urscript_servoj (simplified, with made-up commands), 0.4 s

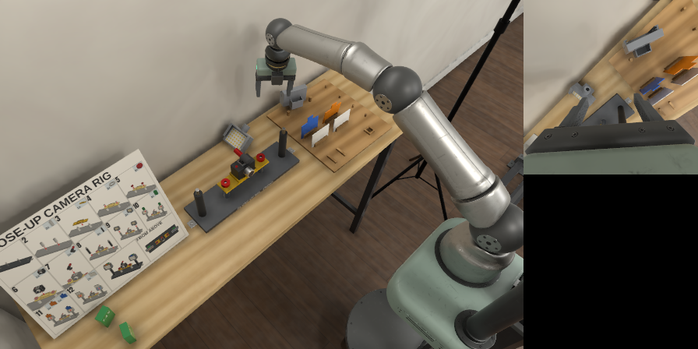R joints -7 53 -9 52 6 70 37, 743 24 194, 10 -3 -100, -61 -79 -4, 83. Torso joints 577. Base. Camera 85 679 1060, 42 -39 -82, -67 -74 1
servoj([-0.1149, 0.9199, -0.1640, 0.9053, 0.1083, 1.2284, 0.6437])
rq_move(62)
set_torso([0.577])
set_base([0.000, 0.000, 0.0000])

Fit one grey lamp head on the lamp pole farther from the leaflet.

servoj([0.0419, 1.0282, -0.1170, 0.7600, 0.0832, 1.2359, 0.3176])
rq_move(41)
